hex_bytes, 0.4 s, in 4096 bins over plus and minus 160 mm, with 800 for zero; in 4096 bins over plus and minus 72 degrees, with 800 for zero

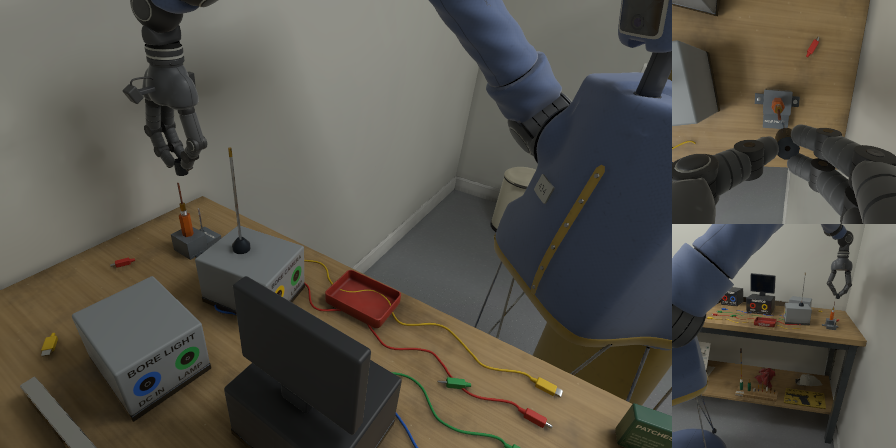R -291 340 740, -5 100 4, -82 -6 57, 10, tips 0 -17 176, 15 16 178, -15 14 177. Base. Camera 552, 2 55 84, 100 -3 0

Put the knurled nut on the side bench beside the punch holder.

4D7929A7780D811801FFF80080080080080080080080F808800800800
